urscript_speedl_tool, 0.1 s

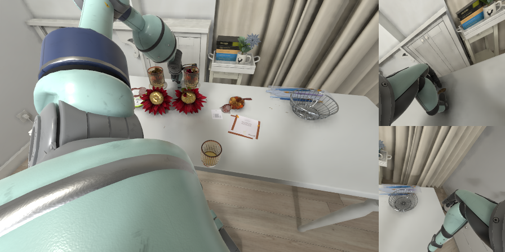R 489 109 266, 0 100 0, 82 0 57, 96, tips 15 -12 123, 21 106 124, 4 106 125, -13 107 122. L -63 460 731, -1 100 4, 14 4 -99, 6, tips 17 -31 106, 18 -62 108, 6 -43 75, -10 -40 67. Camera 456, -1 74 68, 100 1 0

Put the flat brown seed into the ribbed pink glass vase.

speedl(in_tool([0.000, 0.000, 0.000, 0.00, 0.00, 0.00]), a=5) # right
rq_move(0) # right
set_thumb([0.000, 0.000, 0.000]) # right
set_index([0.000, 0.000, 0.000]) # right
set_middle([0.000, 0.000, 0.000]) # right
set_ring([0.000, 0.000, 0.000]) # right
speedl(in_tool([-0.003, -0.001, 0.003, 0.00, 0.00, 0.00]), a=5) # left
rq_move(249) # left
set_thumb([0.000, 0.000, 0.000]) # left
set_index([0.012, 0.019, 0.001]) # left
set_middle([0.000, 0.000, 0.000]) # left
set_ring([0.000, 0.000, 0.000]) # left
